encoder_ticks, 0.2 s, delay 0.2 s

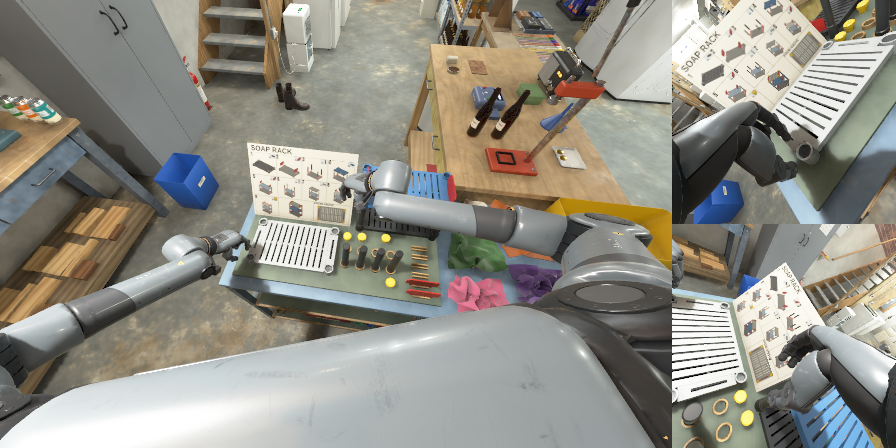R joints 29 59 -59 115 29 -49 46, 533 -136 271, 0 2 -100, 91 42 0, 48, tips 17 14 123, 26 79 125, 6 79 124, -13 40 66. L joints 22 60 -66 91 49 -16 8, 505 268 107, 0 0 -100, -78 62 0, 19, tips 16 -22 123, 26 -71 125, 6 -44 75, -13 -40 66. Torso joints 917. Base. Head -10 59. Camera 117 -12 856, 51 -9 -86, -17 -99 0
2375,2717,1378,3359,2373,1496,2575,48,17,14,123,26,79,125,6,79,124,-13,40,66,2300,2734,1292,3079,2605,1866,2141,19,16,-22,123,26,-71,125,6,-44,75,-13,-40,66,917,0,0,2048,1938,2718

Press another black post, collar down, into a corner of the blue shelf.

2252,2621,1362,3399,2106,1329,2820,48,17,14,123,26,79,125,6,79,124,-13,41,66,2300,2733,1292,3078,2605,1866,2140,19,16,-22,123,25,-72,125,6,-44,75,-13,-40,66,917,0,0,2048,1940,2717
